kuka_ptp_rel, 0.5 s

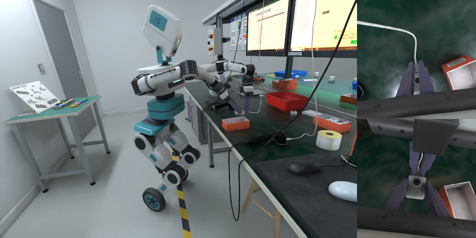R joints 105 -2 -111 94 -118 61 -90, 520 125 811, 60 21 -77, 34 -94 0, 44. L joints 96 23 -97 70 98 -88 66, 562 140 806, -1 -1 -100, 34 -94 0, 11. Torso joints 220. Base. Camera 770 -1007 1207, -50 79 -35, 86 50 -10

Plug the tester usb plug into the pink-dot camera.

R: GRIP(34.2)
L: PTP_REL {A1 0.05, A2 -0.54, A3 -0.12, A4 -1.83, A5 -1.64, A6 0.77, A7 -1.02}
L: GRIP(0.4)
